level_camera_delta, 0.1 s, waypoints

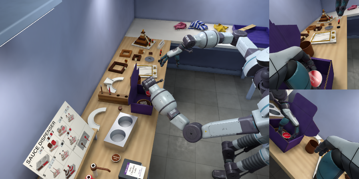R 294 1014 1476, -10 99 0, -99 -10 -5, 119, tips 21 -14 152, 30 129 153, 6 129 155. L 111 1142 1268, 23 97 12, 46 0 -89, 49, tips 21 -21 153, 30 -91 154, 6 -90 154. Base. Camera 1234, -1 66 75, 100 1 0

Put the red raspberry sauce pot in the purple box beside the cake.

R501500500500499500500t500500500i500501500m500500500 L500545500500499500486t501490499i500506499m500503499 B500499500
